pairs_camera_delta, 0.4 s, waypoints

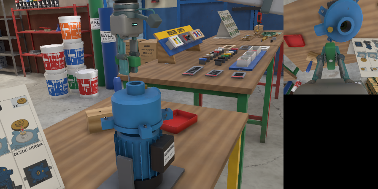R -34 -70 695, 2 95 31, -68 25 -69, 20. Base. Camera 451, -5 -95 -31

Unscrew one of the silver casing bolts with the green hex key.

position x=+1 y=+1 z=+3 rotation rx=-3.2 ry=-60.1 rz=-19.9 grip=-9 | base forward=+0 left=+0 turn_left=+0.0
